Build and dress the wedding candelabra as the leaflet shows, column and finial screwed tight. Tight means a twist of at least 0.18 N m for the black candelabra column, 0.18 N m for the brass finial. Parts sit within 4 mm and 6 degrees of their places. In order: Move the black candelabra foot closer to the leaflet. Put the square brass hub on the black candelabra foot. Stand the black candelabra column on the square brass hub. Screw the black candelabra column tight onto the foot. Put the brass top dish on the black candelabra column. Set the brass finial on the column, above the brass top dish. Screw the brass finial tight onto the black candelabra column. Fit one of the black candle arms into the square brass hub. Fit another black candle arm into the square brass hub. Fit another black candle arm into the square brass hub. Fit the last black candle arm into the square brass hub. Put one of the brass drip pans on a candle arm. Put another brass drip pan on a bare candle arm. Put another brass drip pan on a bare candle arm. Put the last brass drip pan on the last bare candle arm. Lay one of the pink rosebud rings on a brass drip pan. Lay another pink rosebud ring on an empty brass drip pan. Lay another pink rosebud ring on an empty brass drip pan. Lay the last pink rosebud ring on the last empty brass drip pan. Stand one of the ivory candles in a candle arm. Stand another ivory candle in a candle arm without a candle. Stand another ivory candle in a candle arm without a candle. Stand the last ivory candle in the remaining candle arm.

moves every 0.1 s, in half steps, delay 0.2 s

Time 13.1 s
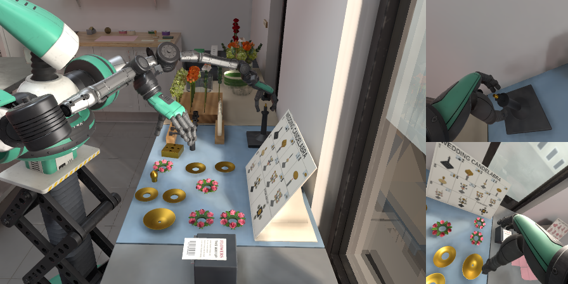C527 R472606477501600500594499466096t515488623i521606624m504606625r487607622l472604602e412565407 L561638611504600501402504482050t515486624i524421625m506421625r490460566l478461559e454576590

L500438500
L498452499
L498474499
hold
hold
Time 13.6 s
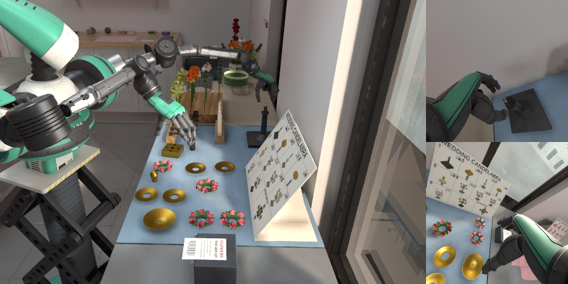C527 R472606477501600500594499466096t515488623i521606624m504606625r487607622l472604602e412565407 L561626611504600501402504482050t515486624i524421625m506421625r490460566l479461560e453572590

hold
hold
hold
L500518500500496500500
L500538500500492500500
L500556500
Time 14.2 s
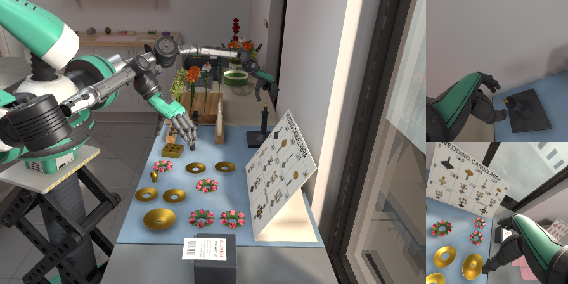C527 R472606477501600500594499466096t515488623i521606624m504606625r487607622l472604602e412565407 L561626611504600501402504482050t515486624i524421625m506421625r490460566l479461560e453571590

L500562500
L500564500
L500560500
L499548502
L499534502500498500500
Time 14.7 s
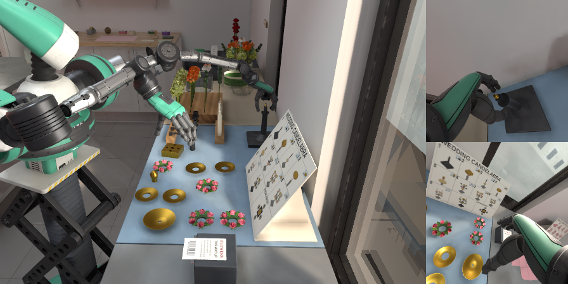C527 R472606477501600500594499466096t515488623i521606624m504606625r487607622l472604602e412565407 L561641611503600501402503478050t515486624i524421625m506421625r490460566l479461560e455577590

L500518500
hold
hold
hold
Lt500494500i500506500m500505500
